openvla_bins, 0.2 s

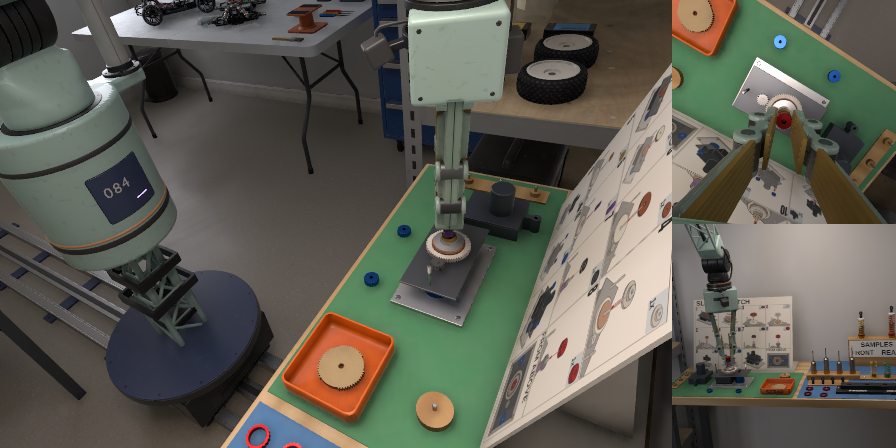R 141 -24 539, 15 75 64, 15 -66 74, 19. Camera 475, -15 -75 -65

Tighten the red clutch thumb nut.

128 128 128 137 176 167 17
